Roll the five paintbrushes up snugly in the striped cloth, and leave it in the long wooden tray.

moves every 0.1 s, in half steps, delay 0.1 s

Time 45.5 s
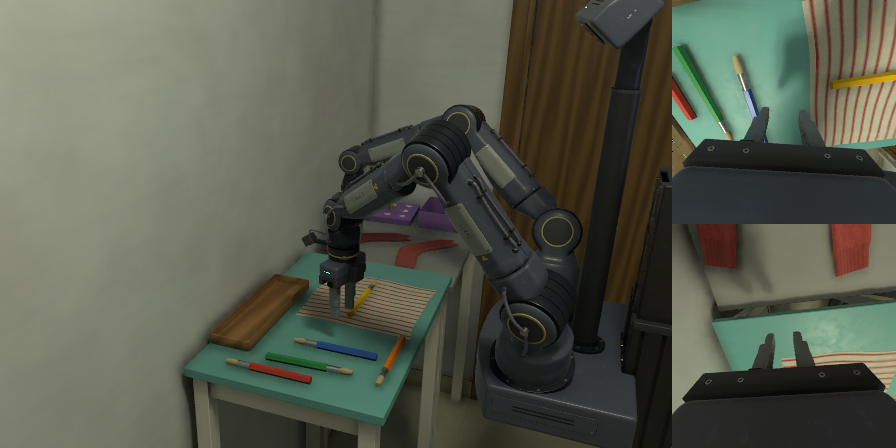C521 R511669660500600500593500462026e577578631 L502669555501600500554499584042e540565505

L484530436500468500500
L489538451
L495528472
L499508492
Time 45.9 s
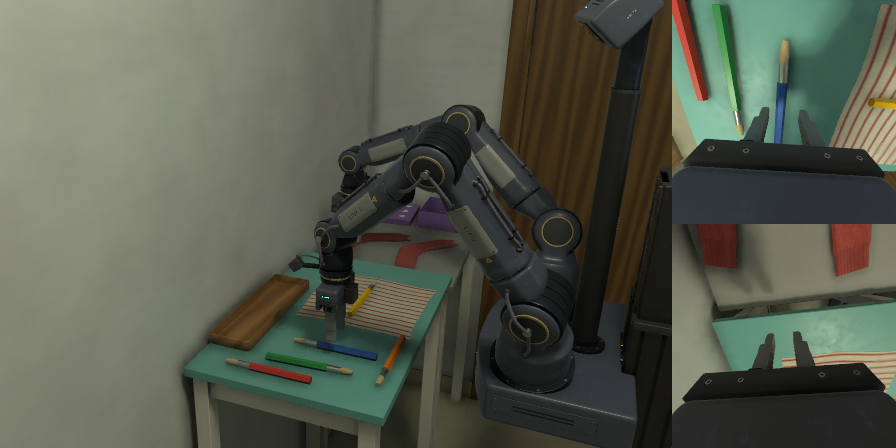C521 R511669660500600500593500462026e577578631 L499676543501600500536499593042e540565501

hold
hold
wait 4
L502514500500498502490
L502530500
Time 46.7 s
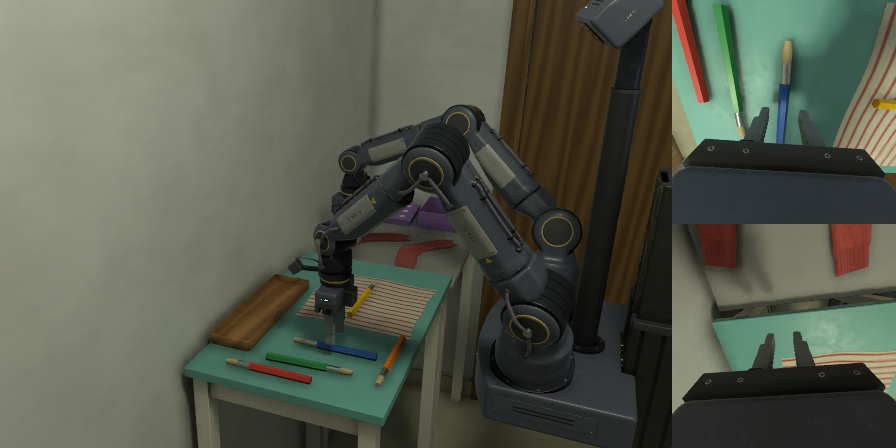C521 R511669660500600500593500462026e577578630 L499676543501600500536499593042e540566500

L502534500498498502500
L502530500
L502516500
L500504500502500500478
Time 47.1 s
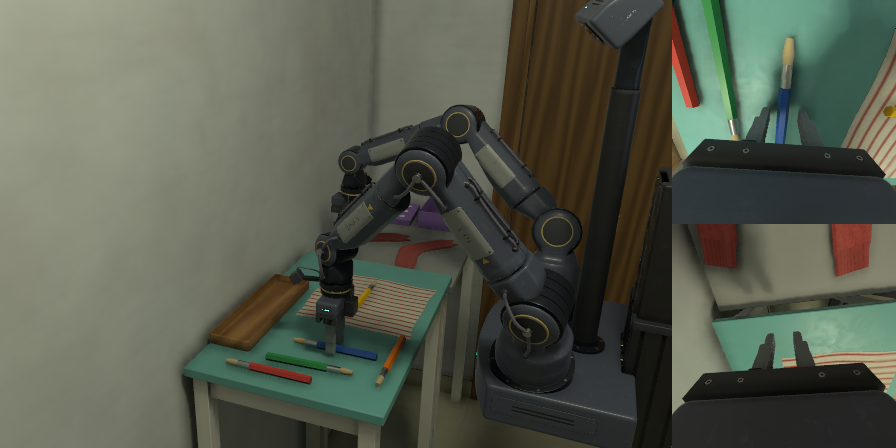C521 R511669660500600500593500462026e577578630 L499683543499600500535501594033e537568504

hold
hold
hold
L502494500
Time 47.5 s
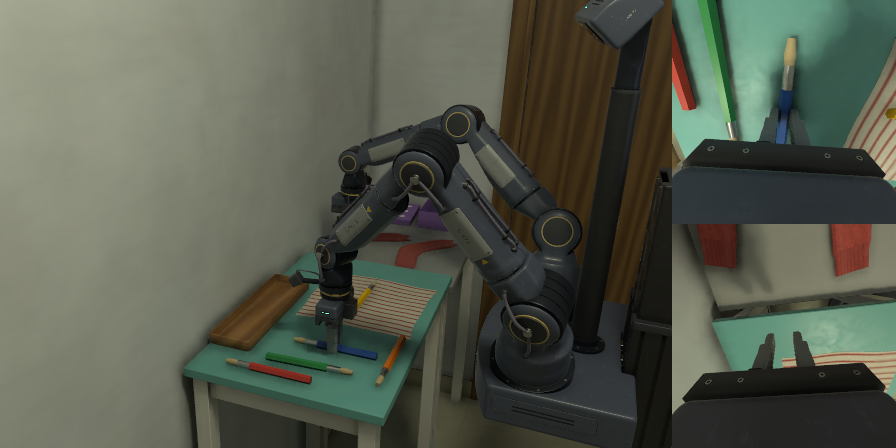C521 R511669660500600500593500462026e577578630 L499684543500600500535500594016e536568503

L502470500500500500494
L502444502500502500500
L505432517500514500500
L509436537500528500500
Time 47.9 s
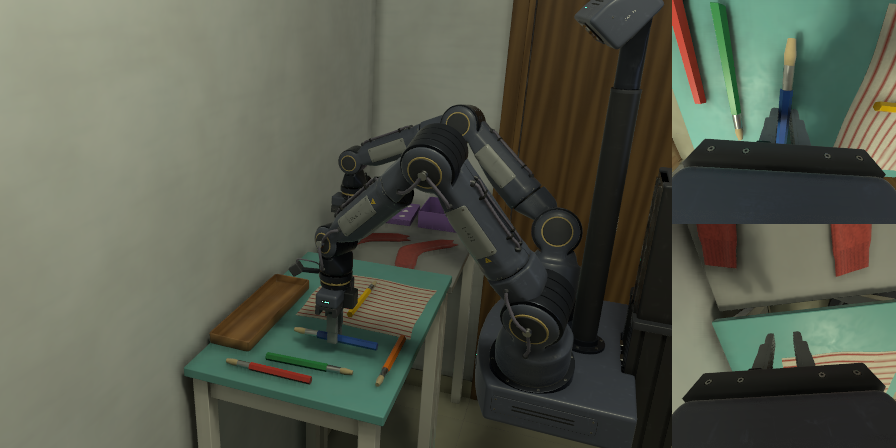C521 R511669660500600500593500462026e577578630 L499676544499600500537500593016e539566501

L511460559498548500500
L512484575500564500500
L513498581500568500500e469526532
L514498585500570500500
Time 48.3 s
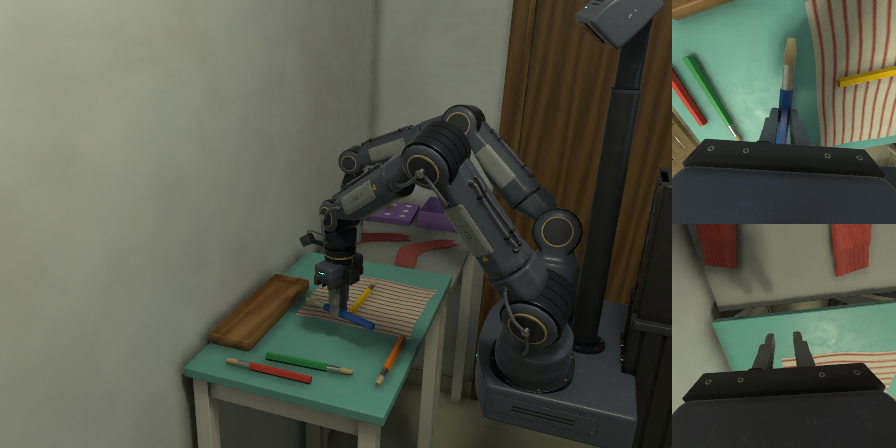C521 R511669660500600500593500462026e577578631 L501669557500600500569500572016e540565504

L514498587500572500500
L514500585502570500500
L516500585502570500500
L515500583500570502500
